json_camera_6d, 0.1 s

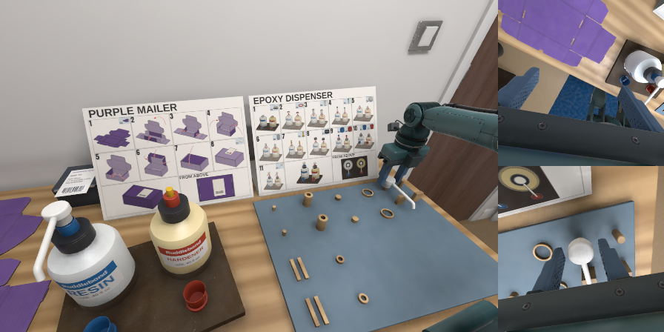R 426 40 678, 0 79 61, 98 -13 17, 47. L -542 -26 145, 0 81 59, 88 -28 38, 110. Base. Head -19 36. Camera 488, 0 -80 -59
{"right": {"position": [0.426, 0.040, 0.678], "rotation": [-0.216, -0.596, 0.773, 0.976, -0.131, 0.172], "gripper": 0.047}, "left": {"position": [-0.542, -0.026, 0.145], "rotation": [-0.472, -0.521, 0.711, 0.882, -0.280, 0.380], "gripper": 0.110}, "base": [0.000, 0.000, 0.000], "head": [-0.328, 0.637]}

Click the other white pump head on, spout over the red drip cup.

{"right": {"position": [0.426, 0.040, 0.678], "rotation": [-0.216, -0.596, 0.773, 0.976, -0.130, 0.172], "gripper": 0.026}, "left": {"position": [-0.542, -0.026, 0.145], "rotation": [-0.472, -0.521, 0.711, 0.882, -0.280, 0.380], "gripper": 0.110}, "base": [0.000, 0.000, 0.000], "head": [-0.326, 0.636]}
